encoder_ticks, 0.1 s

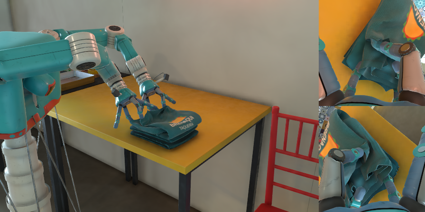R joints 108 5 -101 83 -106 93 146, 474 7 70, 55 -43 -72, -48 54 -69, 42, tips 0 -28 123, 95 0 110, 0 27 123, -96 0 108. L joints 80 58 -85 108 -120 35 44, 548 120 69, 49 -49 -72, 59 -42 69, 40, tips 0 28 123, 96 0 108, 0 -26 123, -96 0 108. Torso joints 373. Base. Camera 633 -1067 534, -7 93 -36, 100 7 -1
3279,2106,900,2988,844,3105,3710,42,0,-28,123,95,0,110,0,27,123,-96,0,108,2957,2711,1080,3273,684,2442,2551,40,0,28,123,96,0,108,0,-26,123,-96,0,108,373,0,0,2048

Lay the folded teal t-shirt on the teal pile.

3278,2116,907,2995,845,3096,3703,28,0,-22,121,93,0,110,0,16,120,-93,0,111,2967,2708,1076,3268,705,2449,2540,33,0,24,122,94,0,110,0,-19,121,-94,0,111,373,0,0,2048
